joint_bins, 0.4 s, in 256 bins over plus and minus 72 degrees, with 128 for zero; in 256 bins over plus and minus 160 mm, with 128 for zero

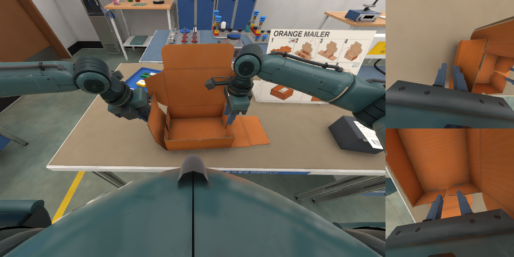R joints 80 38 -79 107 81 -95 -26, 444 -132 881, 5 1 -100, 100 7 5, 34. L joints 104 56 -109 124 84 -59 75, 426 157 896, 27 -28 -92, 5 -95 31, 17. Torso joints 323. Base. Head 0 52. Camera 103 1 1244, 62 0 -79, 0 -100 0

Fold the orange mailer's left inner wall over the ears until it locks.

129 129 129 129 128 127 128 83 136 107 122 135 107 110 157 163 126 128 128 128 128 128
